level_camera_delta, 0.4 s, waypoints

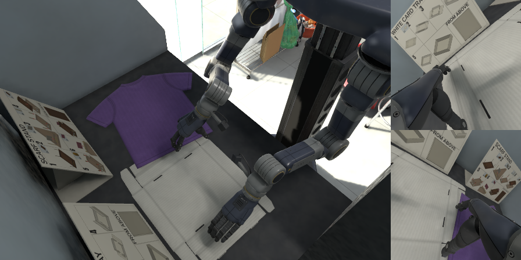R -51 893 580, 3 100 4, -93 5 -36, 96, tips 15 -12 123, 23 106 124, 6 107 126, -10 40 66, -22 39 59. L 73 952 320, -5 100 -5, 77 7 64, 96, tips 15 36 106, 21 -130 107, 3 -130 108, -13 -131 105, -31 -125 84. Base. Camera 1738, -3 82 58, 100 4 0

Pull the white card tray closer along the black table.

R354503449504546499500t500501500i500500500m500500500r500500500l500500500 L543498513502500497500t500500500i500500500m500501500r500500500l500500500 B500500500
